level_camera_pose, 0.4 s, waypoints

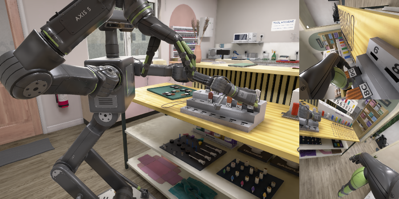R 43 70 486, 0 100 0, 99 0 -10, 96, tips 15 -12 123, 21 106 124, 4 106 125, -13 107 122, -28 104 102. L 514 309 913, 62 53 58, -68 -1 73, 16, tips 15 -24 124, 15 -67 125, 7 -44 66, -10 -42 59, -21 -41 53. Base. Camera 421, -1 28 96, 100 2 0
R511517371500600500599500490096t500500500i500500500m500500500r500500500l500500500 L628577478562553558432499573016t500500500i500500500m500500500r500500500l500500500 B500500500

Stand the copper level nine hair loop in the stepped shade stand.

R511517372500600500599500490096 L628580478562553558432499573001t500495499i501505499
